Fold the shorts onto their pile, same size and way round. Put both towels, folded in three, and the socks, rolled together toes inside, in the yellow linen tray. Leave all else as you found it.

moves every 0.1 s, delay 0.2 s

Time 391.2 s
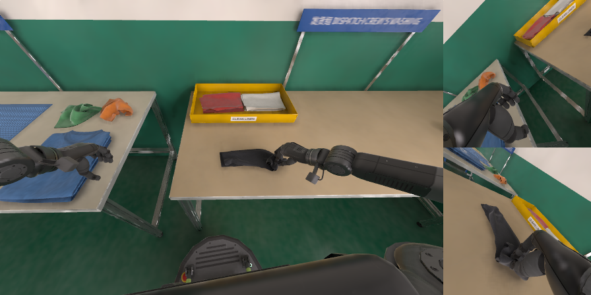C551 R562633338485597517435477572001t515537626i521552626m504552626r487547622l472549610e635559262 L403608314500600500493500400050t515486624i521421625m504421625r487420622l473418610e363556221 E492548

R494492505490495489500
R493493505491493489500
R492493505492491490500
R492494505493490490500
R491495505494489490500
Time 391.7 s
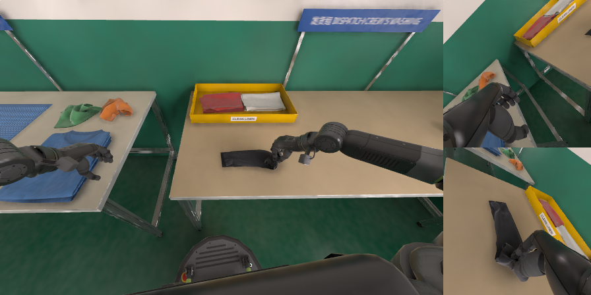C551 R559629339504600498427504568000t515537626i521552626m504552626r487547622l472549610e631561273 L403608314500600500493500400050t515486624i521421625m504421625r487420622l473418610e363556221 E492548

R490495505494489490500
R489495506493489491500
R489496506493489490500
R489497506494489490500
R489498505494489490500
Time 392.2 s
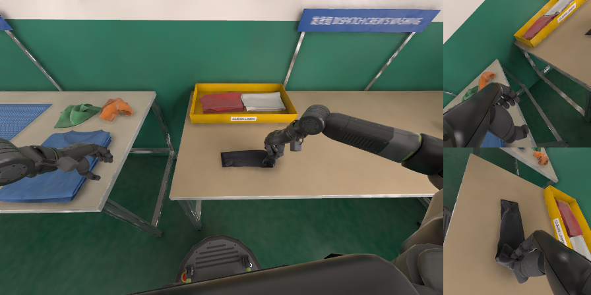C551 R556626341521597490419523554000t515537626i521552626m504552626r487547622l472549610e624563286 L403608314500600500493500400050t515486624i521421625m504421625r487420622l473418610e363556221 E492548

R489499504494489490500
R489500504496489490500
R489500504498488489500
R488501503498488489500
R488502503498488489500
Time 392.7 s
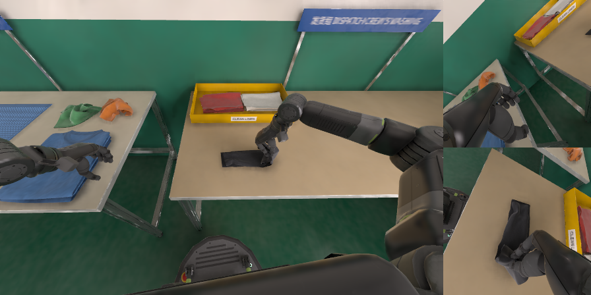C551 R550625344541590485416544532000t515537626i521552626m504552625r487547622l472549610e613564299 L403608314500600500493500400050t515486624i521421625m504421625r487420622l473418610e363556220 E492548

R488503503498489489500
R489504503499488489500
R489504502499488490500
R488504502499488490500
R489505502498489490500
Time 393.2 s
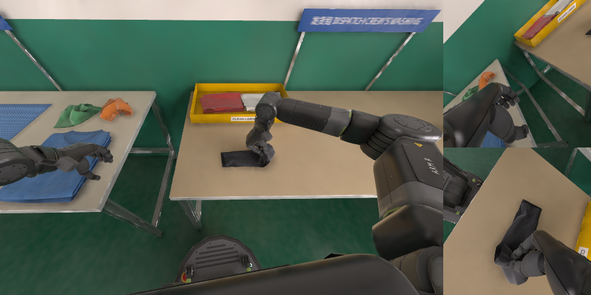C551 R546626345559581492421559515000t516537626i521552626m504551625r488547622l472549610e601564308 L403608314500600500493500400050t515486624i521421625m504421625r487420622l473418610e364556220 E492548

R490505502498491491500
R493504502499493493500
R495503501500495495500
R498501500500497497500
R500500499
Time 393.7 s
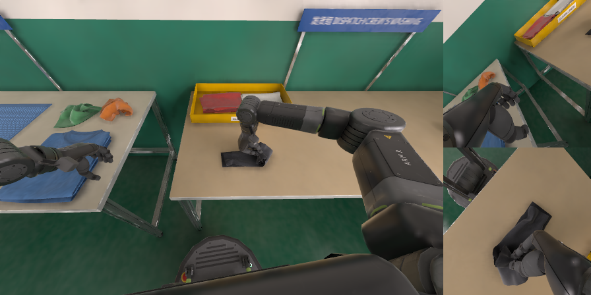C551 R540628347573569503431573498000t516537626i521552626m505551625r487547622l472549610e589565315 L403608314500600500493500400050t515486624i521421625m504421625r487420622l473418610e364556220 E492548

hold
hold
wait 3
R502499499
hold
hold
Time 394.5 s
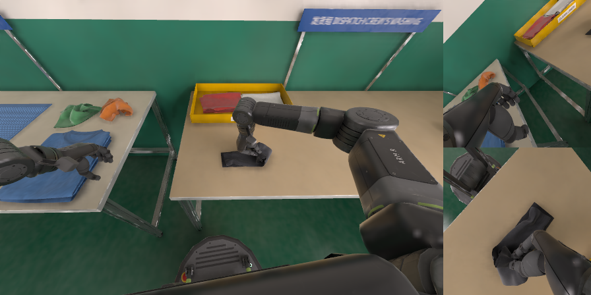C551 R540629347574567505433575497000t516537626i521552626m505551625r488547622l472549610e587565315 L403608314500600500493500400050t515486624i521421625m504421625r487420622l473418610e364556220 E492548

hold
R498501499500499498500
R495502499500498497500
R494503499500497496500
R495503499500497495500
R497502499
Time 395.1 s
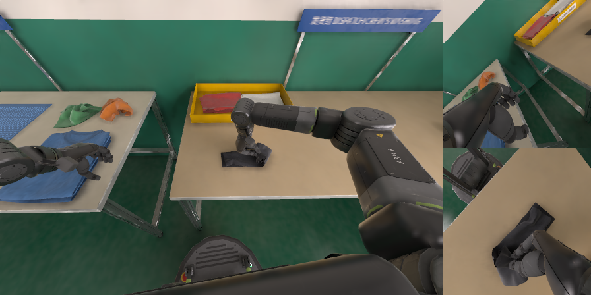C551 R539629347576565506435576496000t516537626i521552626m505551625r488547622l472549610e586565316 L403608314500600500493500400050t515486624i521421625m504421625r487420622l473418610e364556220 E492548

R499500499
hold
hold
R500499500499500505500t503535484i498482492m500493496r500502500l500501500
R499499500499500510500t501519492i499494496m500501498r500508500l499507500
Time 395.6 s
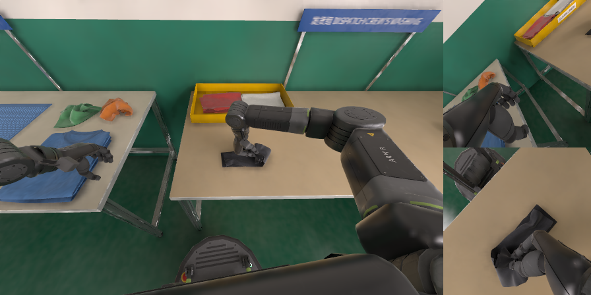C551 R537630347578562508439579494000t516537626i521552626m505551625r488547622l472549610e583566317 L403608314500600500493500400050t515486624i521421625m504421625r487420622l473418610e364556220 E492548

R499499500499500514500t499500498i500508500m500510500r500514500l499513500e518499493
R498500500498500516500t499492499i499510500m500511500r500511500l500515500
R497499500498500518500t499489499i500511499m500511500r500508500l501509500
R497500500498500520500t499490500i500507499r500506500l501506500
R497499500498501520500t500496500i500502499m500502500
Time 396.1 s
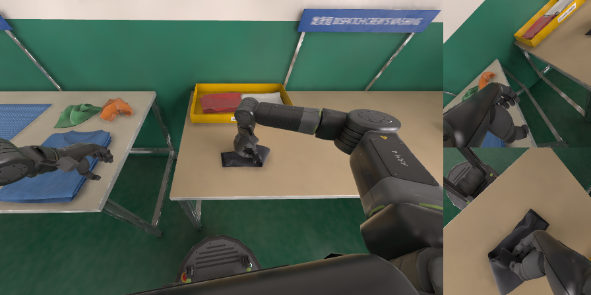C551 R535631348564576506424564492012t515534624i521561626m504561625r488560622l472563610e589566315 L403608314500600500493500400050t515486624i521421625m504421625r487420622l473418610e364556221 E492548

R498500500498501520500t500500501
R498500501498500520500t500501500
R500499501499500519500i500499500
R501498501499500518500
R501499501499500515500
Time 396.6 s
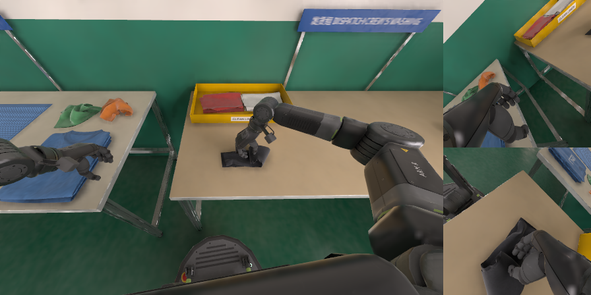C551 R532632348534594503406534491021t515529625i521565625m504565625r487565622l472567610e600570308 L403608314500600500493500400050t515486624i521421625m504421625r487420622l473418610e364556221 E492548

R501499500499500509500
hold
hold
hold
R501500500
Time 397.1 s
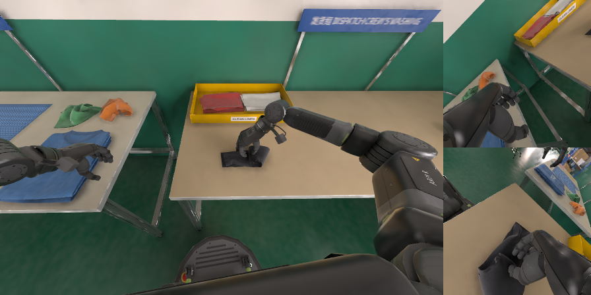C551 R532631348517599502402517491020t515529624i521564625m504565625r487565622l472567610e605573303 L403608314500600500493500400050t515486624i521421625m504421625r487420622l473418610e364556220 E492548

hold
R500498500500500501500t500495500i500505500m500505500r500505500l500505500
R500493499500501503500t500489500i500511500m500511500r500510500l500511500
R500487500500502505500t500488500i500512500m500512500r500510500l500512500
R501482500499503507500r500509500
R503480500499503509500
R509482500499503512500e516496487
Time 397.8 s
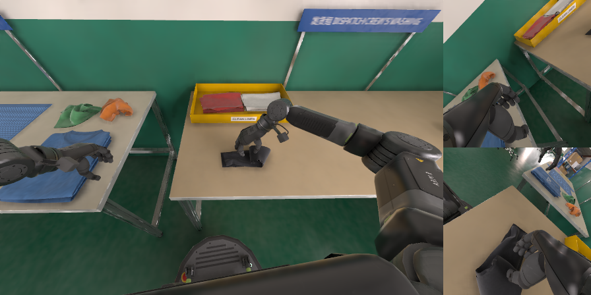C551 R531629348514599501401514492039t515520624i521574625m504574625r487573622l472576610e606573302 L403608314500600500493500400050t515486624i521421625m504421625r487420622l473418610e364556220 E492548

R515486500499502514500
R522490500499502515500
R526494500500503515500
R528498501500503513500
R528501501500502512500
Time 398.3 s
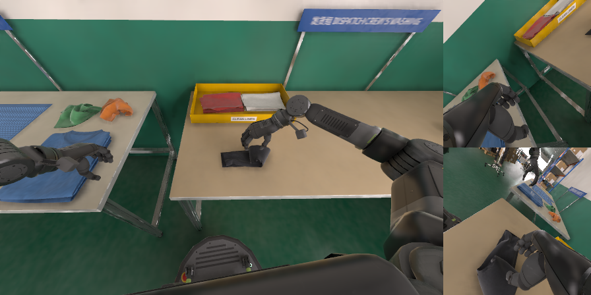C551 R537621348490600499401490497046t515516624i521577625m504577625r487578622l472579610e614572295 L403608314500600500493500400050t515486624i521421625m504421625r487420622l473418610e364556221 E492548

R527504501500502511500
R523507501500502510500
R516510500499501509500
R509514500499500508500
R504519500500500506500
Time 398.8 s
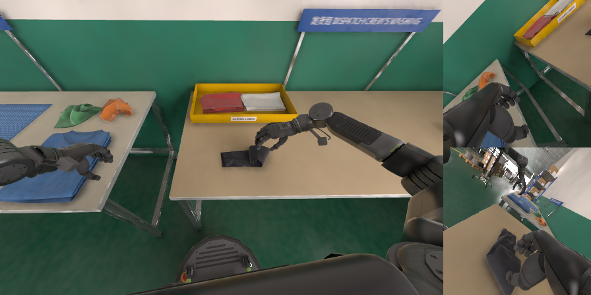C551 R549623349470595501405470501046t515516624i521577625m504577625r487578622l472579610e621574285 L403608314500600500493500400050t515486624i521421625m504421625r487420622l473418610e363556221 E492548

R501522500500500504500e497508499
R499520499500500502500
R499516500
R498512500
R498507500
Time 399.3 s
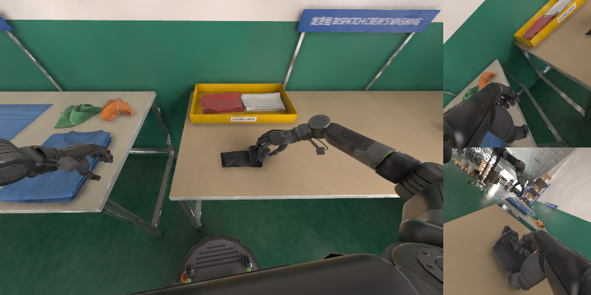C551 R550632349462593500407462501046t515516624i521577625m504577625r487578622l472579610e620579284 L403609314500600500493500400050t515486624i521421625m504421625r487420622l473418610e363556221 E492548

hold
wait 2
R499499500t500505500i500496500m500496500r500496500l500497500
R498499500t500506500i500495500r500495500
Rm500496500r500495500l500496500
R498500500t500504500i500495500m500496500r500495500l500496500
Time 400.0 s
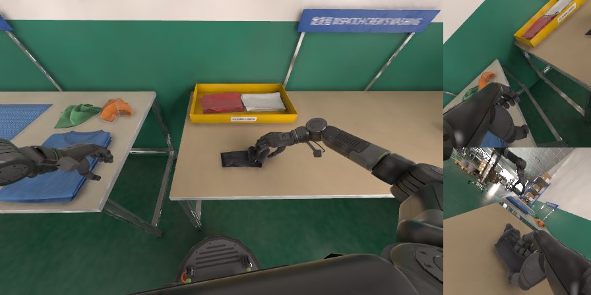C551 R549635349463593500407463501044t515517624i521576625m504577625r487577622l472579610e619581284 L403609314500600500493500400050t515486624i521421625m504421625r487420622l473418610e363556221 E492548

R498499500t500504500i500496500m500496500r500495500l500496500
R498499500i500495500m500496500r500495500l500496500
R498499500t500504500i500495500m500496500r500495500l500495500
R498499500t500504500i500495500m500496500r500495500l500495500
Rt500504500i500495500m500496500r500495500l500495500
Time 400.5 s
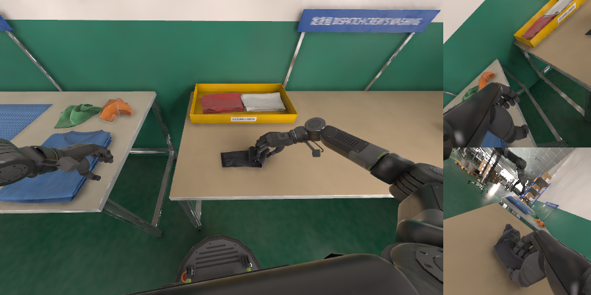C551 R548635349463593500407463501031t515524624i521569625m504570625r487569622l472573610e619581285 L403609314500600500493500400050t515486624i521421625m504421625r487420622l473418610e363556221 E492548

R499499500t500505500i500495500m500496500r500495500l500494500
R498499500500501500500t500505500i500494500m500496500r500495500l501494500
Rt500506500i500494500m500496500r500495500l501494500
R499499499t501506499i500493499m500495500r500495500l500494500
R499499499t501507499i500492499m500495500r500494500l500494500
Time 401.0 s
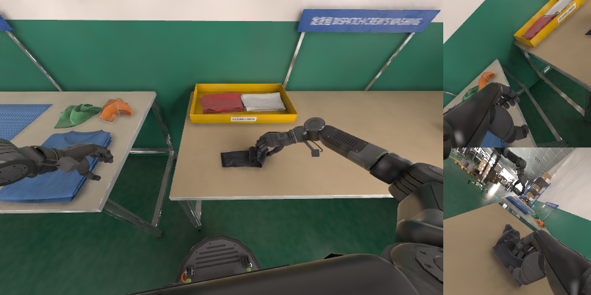C551 R548635349463593500407463501022t515528625i521564626m504565625r487562622l472565610e619581285 L403609314500600500493500400050t515486624i521421625m504421625r487420622l473418610e363556221 E492548

R498499500t501507499i500492499m500495500r500494500l500494500
Rm500495500r500494500l500494500
R499499500t501502500i499497499m500494500r500493499l500494499
Rm500494499r500493499l500494499
Rt501502499m500493499
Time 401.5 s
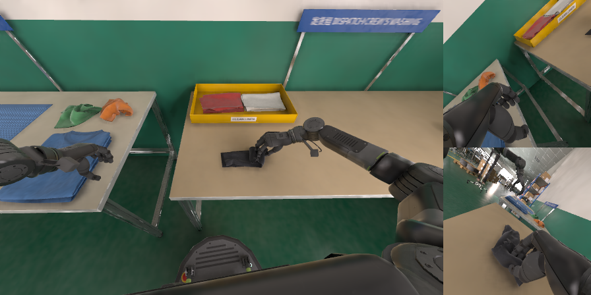C551 R546634349463593500407463502013t514531625i522558627m504559626r487554622l472555610e619581285 L403609314500600500493500400050t515486624i521421625m504421625r487420622l473418610e363556221 E492548

Rm500493499
Rm500493499
Rm500492498
Rt501513497i500495498m500496497l500501500
Rt502525493i499488496m501493496
